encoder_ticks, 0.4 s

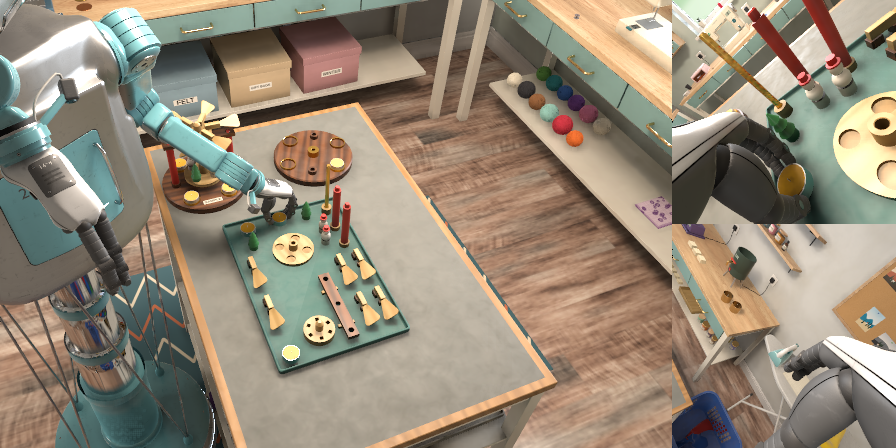R joints 112 29 -68 102 78 -109 73, 440 -115 614, 0 0 -100, 100 -8 0, 96, tips 15 -12 123, 21 106 124, 4 106 125. L joints -36 13 17 108 -17 -63 78, 165 476 28, 0 0 -100, -24 -97 0, 32, tips 16 -23 124, 24 -71 125, 7 -70 125. Torso joints 558. Base. Camera 966 -324 1208, -42 54 -73, 76 65 4
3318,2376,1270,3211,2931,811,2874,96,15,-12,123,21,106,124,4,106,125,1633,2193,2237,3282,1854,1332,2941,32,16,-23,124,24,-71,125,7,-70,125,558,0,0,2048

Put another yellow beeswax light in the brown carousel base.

3318,2376,1270,3210,2930,811,2874,96,15,-12,123,21,106,124,4,106,125,1619,2185,2312,3346,1897,1242,2945,17,16,-31,123,24,-67,124,6,-66,124,559,0,0,2048
